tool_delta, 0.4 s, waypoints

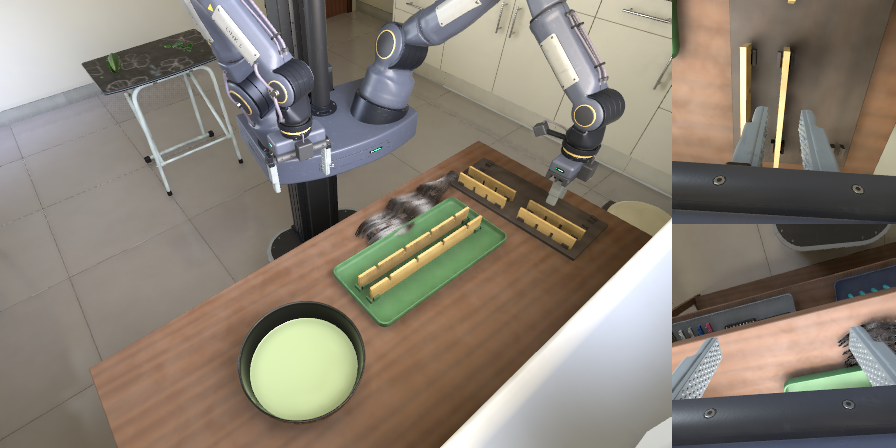R -97 585 704, 0 100 0, 88 0 47, 110. L 487 659 700, 0 100 0, 76 0 65, 26. Base. Camera 748, -3 72 69, 100 4 0

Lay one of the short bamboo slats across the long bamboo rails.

R500500500 L478498546500500500500 B500500500
